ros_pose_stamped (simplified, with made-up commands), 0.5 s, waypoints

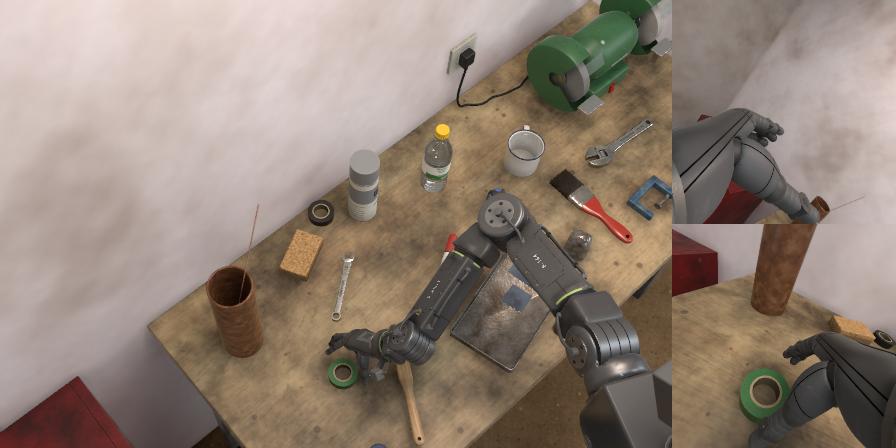R 452 -415 46, 30 18 -94, 50 -87 0, 81, tips 13 -10 103, 20 89 104, 5 90 105, -8 33 56, -18 32 51. L 387 68 565, 17 -98 -12, -98 -16 -12, 81, tips 13 10 103, 18 -89 104, 3 -89 105, -11 -90 102, -24 -88 86. Camera 636 168 1684, -13 -48 -87, -96 27 0
right_pose: {position: {x: 0.4523, y: -0.4147, z: 0.0457}, orientation: {x: -0.951, y: -0.253, z: -0.172, w: 0.047}}
right_gripper: {position: 0.0806}
right_thumb: {thumb_x: 0.0127, thumb_y: -0.0105, thumb_z: 0.1033}
right_index: {index_x: 0.0199, index_y: 0.0888, index_z: 0.1043}
right_middle: {middle_x: 0.0052, middle_y: 0.0895, middle_z: 0.1053}
right_ring: {ring_x: -0.0085, ring_y: 0.0332, ring_z: 0.0558}
right_little: {little_x: -0.0179, little_y: 0.0323, little_z: 0.0508}
left_pose: {position: {x: 0.3872, y: 0.0683, z: 0.5648}, orientation: {x: 0.545, y: -0.515, z: 0.531, w: 0.395}}
left_gripper: {position: 0.0806}
left_thumb: {thumb_x: 0.0126, thumb_y: 0.0103, thumb_z: 0.1033}
left_index: {index_x: 0.0178, index_y: -0.0890, index_z: 0.1043}
left_middle: {middle_x: 0.0033, middle_y: -0.0895, middle_z: 0.1053}
left_ring: {ring_x: -0.0106, ring_y: -0.0901, ring_z: 0.1021}
left_little: {little_x: -0.0236, little_y: -0.0879, little_z: 0.0857}

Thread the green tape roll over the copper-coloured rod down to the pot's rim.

right_pose: {position: {x: 0.4618, y: -0.4111, z: 0.0174}, orientation: {x: -0.951, y: -0.253, z: -0.173, w: 0.046}}
right_gripper: {position: 0.0781}
right_thumb: {thumb_x: 0.0127, thumb_y: -0.0059, thumb_z: 0.1047}
right_index: {index_x: 0.0197, index_y: 0.0850, index_z: 0.1053}
right_middle: {middle_x: 0.0052, middle_y: 0.0854, middle_z: 0.1053}
right_ring: {ring_x: -0.0085, ring_y: 0.0342, ring_z: 0.0558}
right_little: {little_x: -0.0179, little_y: 0.0328, little_z: 0.0493}
left_pose: {position: {x: 0.3865, y: 0.0684, z: 0.5649}, orientation: {x: 0.544, y: -0.515, z: 0.532, w: 0.395}}
